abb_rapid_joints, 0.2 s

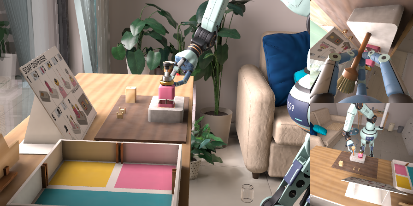R joints 49 46 107 84 56 118, 458 -268 126, 67 40 -63, -53 85 -2, 8, tips 0 -18 146, 8 6 144, -6 6 145. Torso joints 288. Base. Camera 874 1455 537, -19 -94 -27, -98 20 1
MoveAbsJ [48.9,45.6,106.5,83.6,55.7,117.6], vmax, fine, tool0;
g_MoveTo 8.3;
Set_thumb [0.0,-17.9,146.4];
Set_index [7.8,6.1,143.7];
Set_middle [-6.4,5.8,144.8];
Set_torso [288.5];
Set_base [0.0,0.0,0.0];

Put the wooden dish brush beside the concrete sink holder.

MoveAbsJ [48.7,47.3,106.1,84.6,55.5,116.0], vmax, fine, tool0;
g_MoveTo 0.0;
Set_thumb [-1.0,-1.8,138.4];
Set_index [9.6,-4.1,141.7];
Set_middle [-3.1,-5.5,139.7];
Set_base [-0.1,0.1,0.0];
